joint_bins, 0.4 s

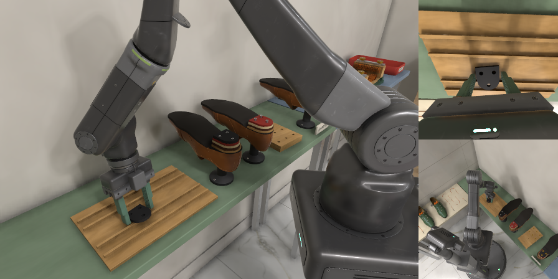R joints -2 57 85 10 46 27, 537 -19 25, -14 12 -98, -53 -85 -2, 59. Torso joints 508. Camera 305 464 519, 10 -86 -50, -99 -12 0

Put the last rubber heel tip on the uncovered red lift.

128 128 127 128 128 128 93 128
